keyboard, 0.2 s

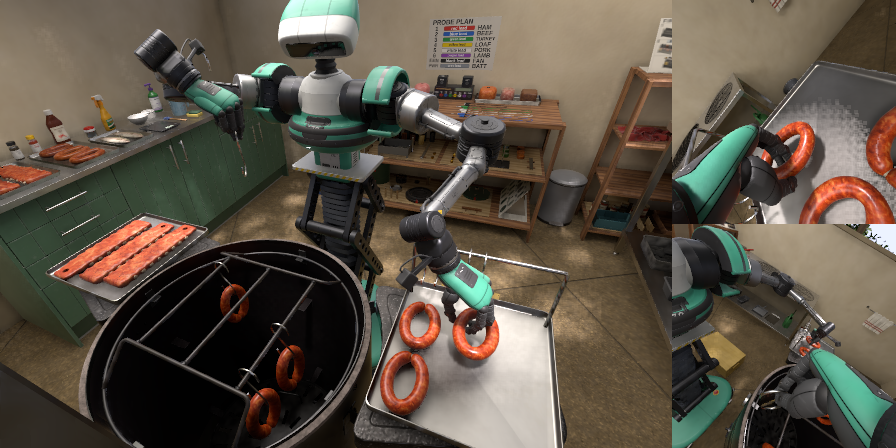R -248 256 771, 7 98 18, 95 -1 -30, 0, tips 14 41 124, 19 49 125, 6 45 63, -10 43 56, -22 42 51. L 217 547 441, 4 99 12, -82 -3 57, 19, tips 15 -29 125, 24 -62 126, 7 -63 126, -10 -41 57, -22 -41 52. Base. Camera 1566, -3 56 83, 100 6 0

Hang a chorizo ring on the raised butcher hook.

L> a6 r41 s3 k1 e2 j1 x15
